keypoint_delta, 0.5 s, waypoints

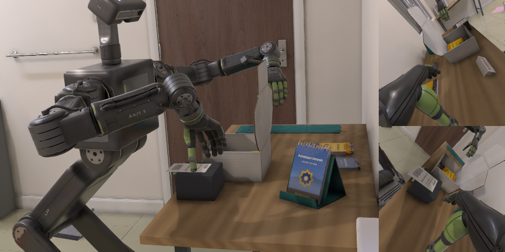R 3 395 1279, 10 99 -4, 34 0 94, 96, tips 15 -18 120, 21 107 123, 4 112 123, -12 113 119, -28 110 98. L 272 395 1922, -1 99 -17, 4 17 99, 96, tips 15 18 120, 21 -111 121, 4 -112 122, -13 -112 118, -28 -110 98. Base. Camera 539, -2 23 97, 100 7 0

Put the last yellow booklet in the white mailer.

R500500501501499500501500500t500500500i500504498m500500500r500500500l500501499 L501501501499499500499499500t500500500i500499499m500500499r500500500l500500500 B495594418
